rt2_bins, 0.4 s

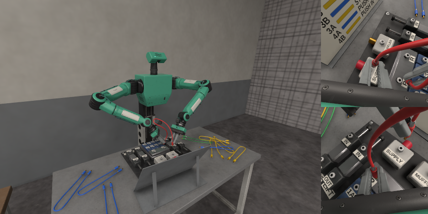R 489 -177 111, 39 54 -75, 81 -58 0, 13. L 588 -160 148, 19 -61 -77, -96 -28 -1, 13. Base. Camera 1347 -788 706, -79 53 -29, 56 83 1

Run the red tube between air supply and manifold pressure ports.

0 128 128 128 128 128 128 255 131 129 102 129 129 151 255 128 128 128
